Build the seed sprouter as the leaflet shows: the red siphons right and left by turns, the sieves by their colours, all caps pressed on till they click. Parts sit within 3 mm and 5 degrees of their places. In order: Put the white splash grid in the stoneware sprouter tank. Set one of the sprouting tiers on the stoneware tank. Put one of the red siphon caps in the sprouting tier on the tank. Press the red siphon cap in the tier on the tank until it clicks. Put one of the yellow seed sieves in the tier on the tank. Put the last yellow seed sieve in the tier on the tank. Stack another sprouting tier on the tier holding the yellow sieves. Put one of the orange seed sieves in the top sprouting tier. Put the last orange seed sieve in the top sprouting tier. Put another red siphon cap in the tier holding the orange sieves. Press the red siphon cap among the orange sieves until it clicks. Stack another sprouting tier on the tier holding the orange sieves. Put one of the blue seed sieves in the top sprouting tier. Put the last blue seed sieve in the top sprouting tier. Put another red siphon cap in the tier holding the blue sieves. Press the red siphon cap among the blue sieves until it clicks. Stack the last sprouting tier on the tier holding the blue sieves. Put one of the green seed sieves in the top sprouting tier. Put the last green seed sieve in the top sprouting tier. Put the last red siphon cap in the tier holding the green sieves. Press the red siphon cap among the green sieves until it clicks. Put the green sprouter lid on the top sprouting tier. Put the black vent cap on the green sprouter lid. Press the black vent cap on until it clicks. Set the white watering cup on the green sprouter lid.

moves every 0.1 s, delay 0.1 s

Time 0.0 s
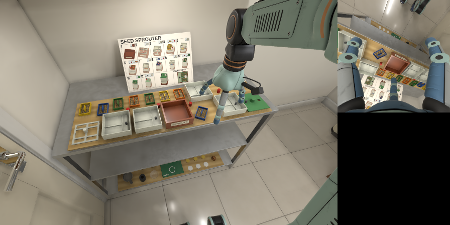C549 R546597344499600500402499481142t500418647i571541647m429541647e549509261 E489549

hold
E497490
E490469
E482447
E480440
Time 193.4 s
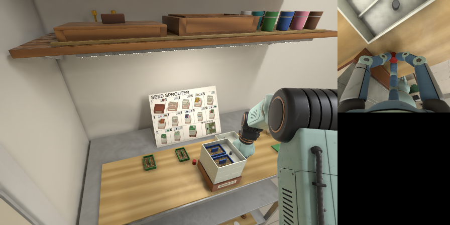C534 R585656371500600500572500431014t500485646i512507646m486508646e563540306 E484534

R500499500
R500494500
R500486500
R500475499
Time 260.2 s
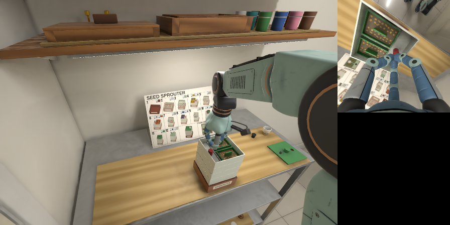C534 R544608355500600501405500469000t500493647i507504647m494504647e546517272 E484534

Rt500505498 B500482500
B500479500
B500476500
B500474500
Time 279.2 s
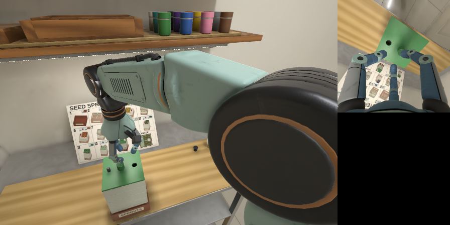C534 R467596337501600500403501474037t500473647i523513646m478513647e526522275 E484534

R541513534500513500500
R540519533500512500500
R539523531500512500500
R538526531500512500500
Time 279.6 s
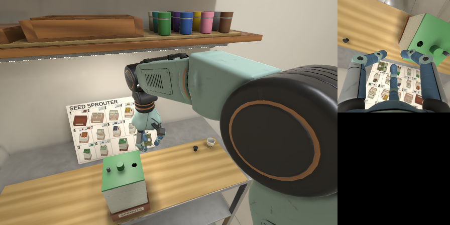C534 R485602351500600499400500493037t500473647i523513646m477513647e531523279 E484534

R538527531501511499500
R538527531501511499500
R537527530501512500500
R537527530500512500500
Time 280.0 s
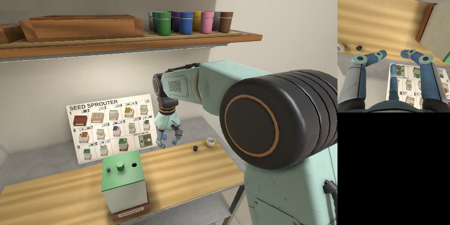C534 R501614365500600500401500510037t500473647i523513646m477513647e533526287 E484534

R538528530500511500500
R537527530501511499500
R537527530501512499500
R537527531501512500500
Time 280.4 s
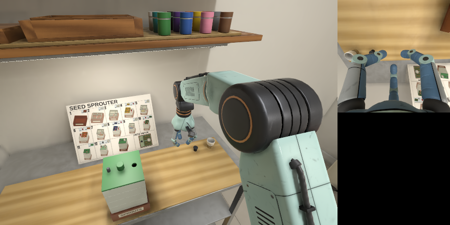C534 R518626378500600499404500528037t500473647i523513646m477513647e536533297 E484534

R537527530501511500500
R534525528500510500500
R530522524500509500500
R522517518501507499500
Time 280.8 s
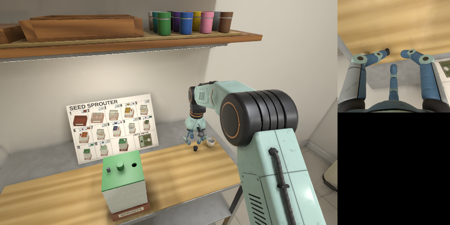C534 R533637390499600499410500543037t500473647i523513646m477513647e541543309 E484534

R513510511501505499500
R506504505
hold
hold
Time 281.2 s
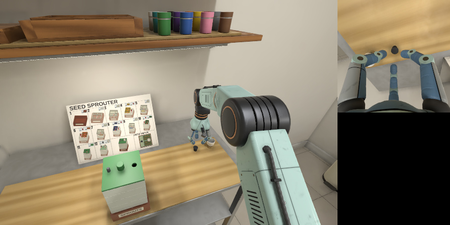C534 R538641394500600499413500548037t500473647i523513646m477513647e544548313 E484534

hold
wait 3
R498504502
R497510504
R497519505
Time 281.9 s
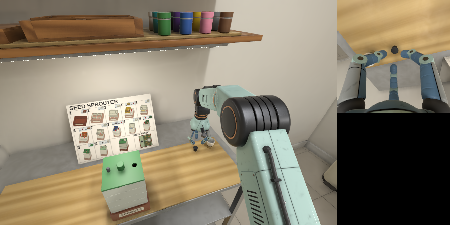C534 R538642395500600500412500548037t500473647i523513646m477513647e544549314 E484534

R498525504
R499524502
R500519500
R500514499
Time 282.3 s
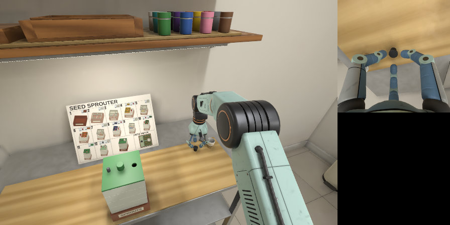C534 R537651396500600500412500548037t500473647i523513646m477513647e543554317 E484534

R500510500
R500506500
hold
hold
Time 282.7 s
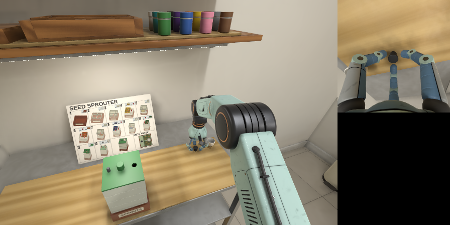C534 R537656396500600500412500548037t500473647i523513646m477513647e543555318 E484534

Rt500505500i496497500m505497500
hold
Rt500505500m505497500
Rt500505500i496498500m505497500
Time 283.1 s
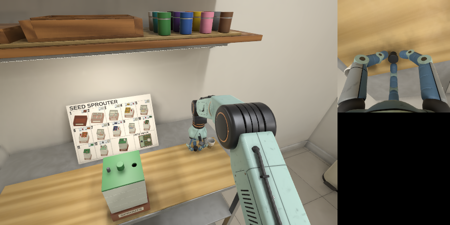C534 R537656396500600500412500548029t500478647i520511647m481511647e543555318 E484534

Rt500505500i496498500m505497500
Rt500505500i496498500m505497500
Rt500499500i496498500m500500499
Rt500503498i497498498m505497497
Rt500507497i493496496m509494495
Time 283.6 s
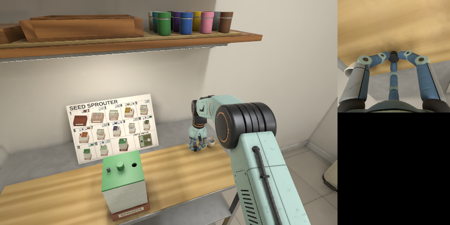C534 R537656396500600500412500548022t500481647i517510647m484510648e543555318 E484534

Rt500508497i493496496m510494496
hold
hold
R500499500
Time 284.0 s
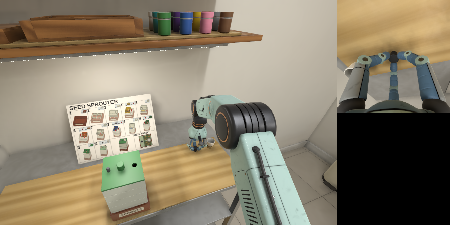C534 R537656396500600500412500548020t500481647i516509646m485509647e543555318 E484534

R500493500
R500486500
R500475500
R500467500
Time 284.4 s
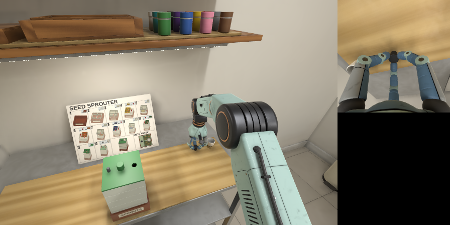C534 R537654396500600500412500548020t500481647i516509646m485509647e543554317 E484534

R500470500
R500480500
R500490501
R500497500
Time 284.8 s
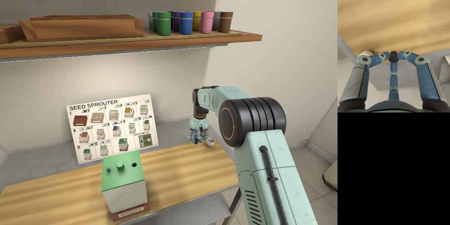C534 R537641396500600500412500548020t500481647i516509646m485509647e543550314 E484534

Rm508493495
hold
R499500500
R496497497
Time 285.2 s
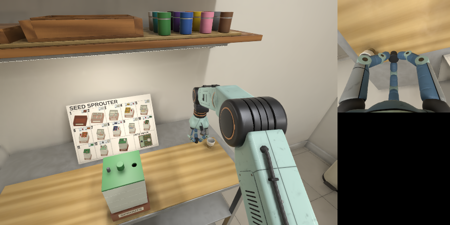C534 R537640396500600500412500548020t500481647i516509646m485509647e543549314 E484534

R491493492
R481486485
R473481478
R467477474501499500500
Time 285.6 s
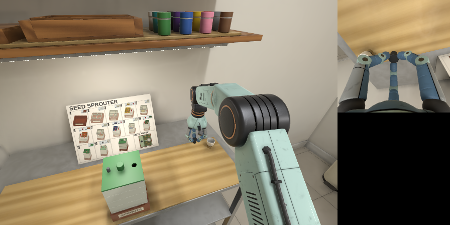C534 R533637393500600500412500548020t500481647i516509646m485509647e542546311 E484534

R464474471
R463473470
R463473470t500508497i493495497m509493496
R463473471t500509496i491494496m510493495
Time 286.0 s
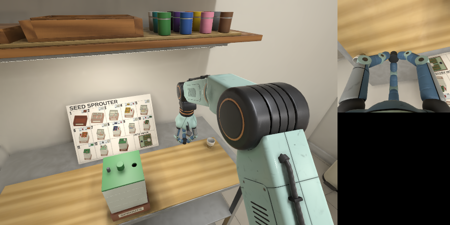C534 R517626381500600501412500548020t500481647i516509646m485509647e537535300 E484534

R463473471t500510496i490494495m511492494
R463474471
R462473470t500509496i492495496m509493495
R463473470500499500500t500507497i494496497m508494496
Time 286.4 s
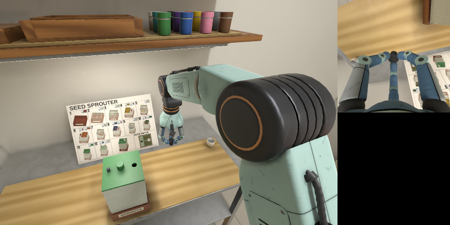C534 R501614368500600501412500548020t500482647i516509646m485509647e533528290 E484534

R463474470t500508496i492495496m509493495
R462474470t500508497i493496497m508494496
R462475471
R461479470500500500500i492495496m509493495
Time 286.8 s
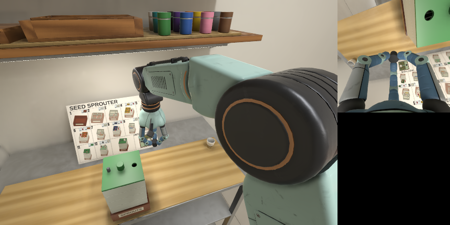C534 R485603355501600502412500547020t500481647i516509646m485509647e530524281 E484534

R459483468t500509496i491494495m511492494
R458489467i492495496m509493495
R457495467t500508497i494495497m508494496
R461501469t500509496i493495496m509493495
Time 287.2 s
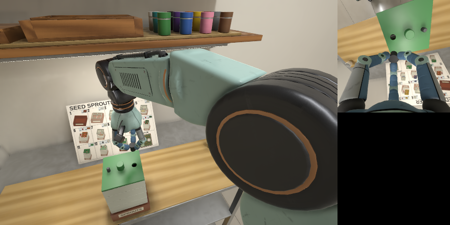C534 R467595341501600502412500547020t500482647i516509646m485509647e526523277 E484534

R466505473t500508497i494495497m508493496
R476506481t500509496i492495496m509493495
R485505488500499500500t500507497i494496497m508494496
R494502495
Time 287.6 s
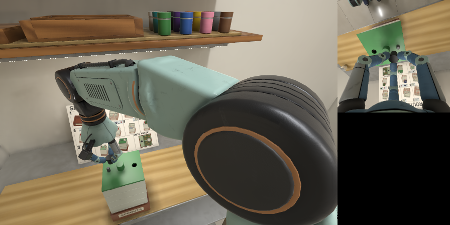C534 R453597329502600502412501547020t500481647i516509646m485508647e520524275 E484534

R498501499500500501500
hold
hold
hold
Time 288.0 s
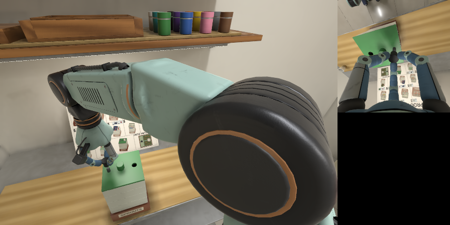C534 R451597328501600502411500546020t500481647i516509646m485509647e519525275 E484534

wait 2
R499505500499500499500
R498511500499500498500
R498514501499500498500
R500513500
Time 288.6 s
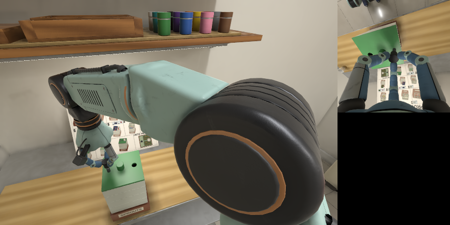C534 R450599328502600501411502546020t500481647i516509646m485509647e518525275 E484534

R501511500
R500509500t500506497i496497498m506495497
R500506500t500502499i499499499m502498499
Rt500499500i501501500m499501500
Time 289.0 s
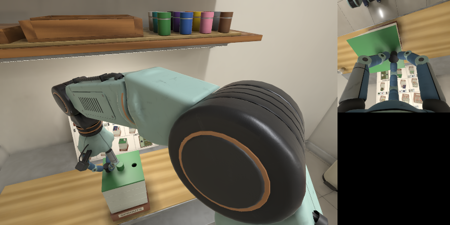C534 R450604328503600501411503546020t500481647i516509646m485509647e517526276 E484534

Rt500497500i502501500m498501500
Rm498501500
hold
Rt500497500i503502500m495503500
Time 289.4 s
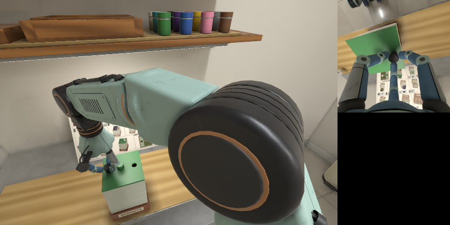C534 R451605328503600501411503546025t500479647i518510646m483510647e517526276 E484534

R500500499
Rm497502499
hold
hold
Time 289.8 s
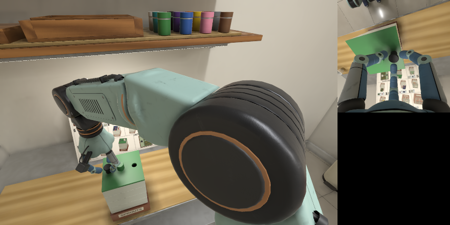C534 R451605328503600501411503546032t500476647i521512646m479512646e517526276 E484534

hold
R499496500
R499492499500499501500
R500490499
R500491500500500501500t500506500i496498500m504498500
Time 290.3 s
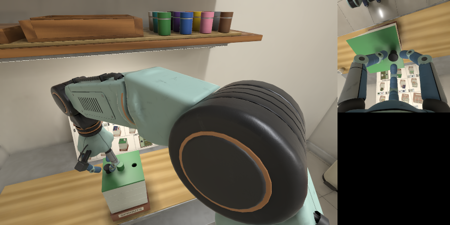C534 R450603328503600501411502546033t500476647i521512646m479512646e517526276 E484534

R500495500499500502500
R500499500499500502500
Rt500506500i496498500m504498500
Rt500505500i496498500m504498500
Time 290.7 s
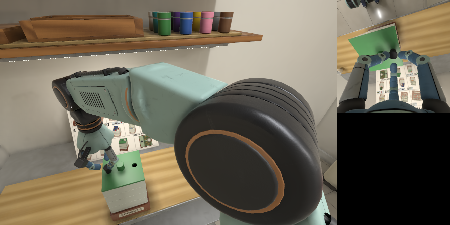C534 R450601328500600500411500546024t500481647i518510646m482511646e518525275 E484534

R500500500t500505500i496498500m504498500
Rt500506500i496498500m504498500
Rt500505500i496498500m504497500
Rt500506500i496498500m504497500
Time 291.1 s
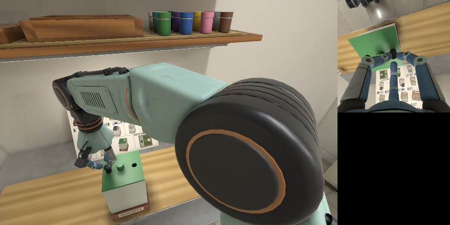C534 R450601328500600500411500546013t500487647i513508646m486508646e519525275 E484534

R500504500t500506500i496497500m504497500
R500509500i496497500m504498500
R500512500i496497500m504498500
R500514500i495497500m505497500
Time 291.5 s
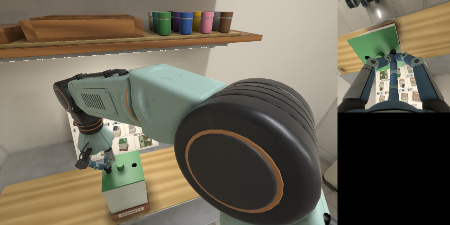C534 R450603328500600500411500546002t500494647i509505647m490506647e518525276 E484534

R500518500
R500521501m505497500
R500522500t500505497i494496496m506497496
Rt500510495i488494493m511494493
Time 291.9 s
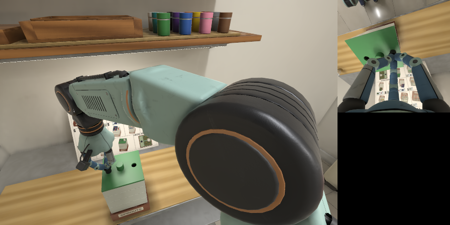C534 R450603328499600501411498546000t500495647i508504647m492504647e518525276 E484534

Rt500513493i484491490m515491490
Ri486491492m514491492
hold
R498522501t500510495
R498523501
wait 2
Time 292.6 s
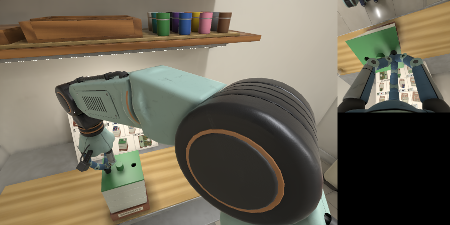C534 R450604328499600501411499546000t500497645i506505646m493505646e518525276 E484534

R498517501
R498510501i487491492m513491492
R499498501t500500498i496496496m504496496
R501486502t500482501i512506500m488506500
R513476510t500471501i523512501m477512501
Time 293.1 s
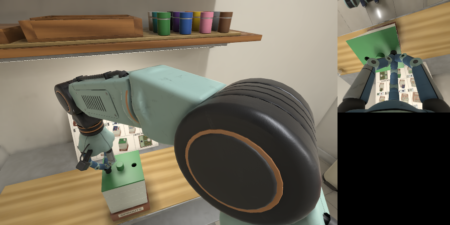C534 R450603328500600500411500546000t500495646i507505646m493505646e518525276 E484534

R527476518t500475501i523513502m477513502
R537487525t500483500i516509501m484509501
R542497529
R543505530500501500500
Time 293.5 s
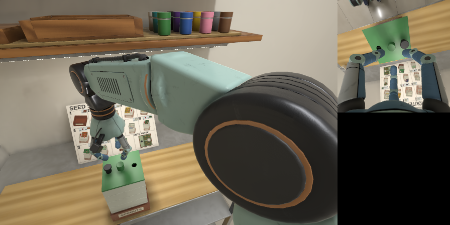C534 R460595335500600500411500546049t500467647i528516647m472516647e524523276 E484534

R543510530
R543514529
R543517529
R542519529
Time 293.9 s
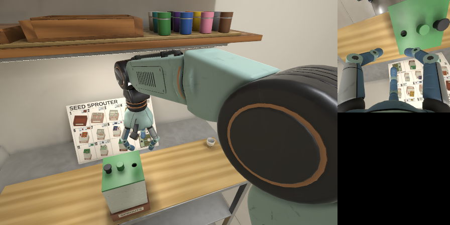C534 R479599348499600500411499546056t500464647i531518647m469518647e530523278 E484534

R542521529
R541520528
R541520528
R542521529
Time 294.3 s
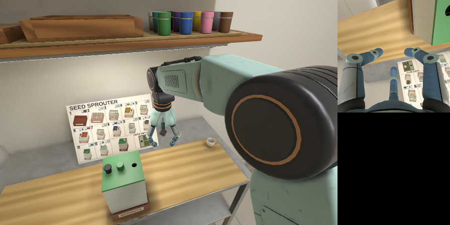C534 R497607360499600500411499546056t500464647i531518647m469518647e534524283 E484534

R541521528
R541521528
R541520528500501499500
R541520528
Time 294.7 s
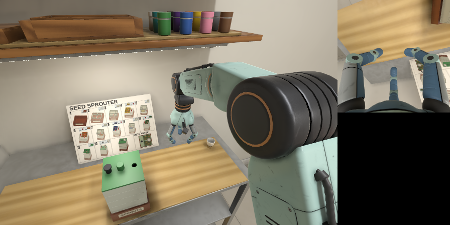C534 R513615371499600500411499546056t500464647i531518647m469518647e538529292 E484534

R541521529
R541521529
R542521529
R541520528
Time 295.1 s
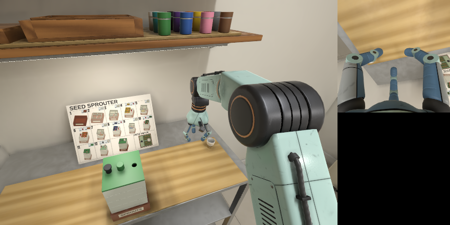C534 R534625385500600499412500547056t500464647i531518647m469518647e543537303 E484534

R541520528
R537519526
R532517522
R523512516
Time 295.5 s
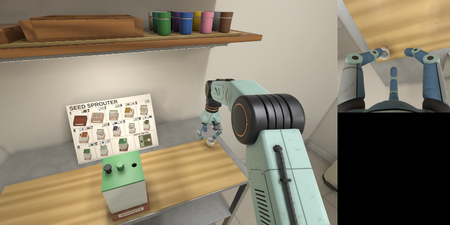C534 R551634397499600499412500547056t500464647i531518647m469518647e550548314 E484534

R515507509
R506503504
hold
hold
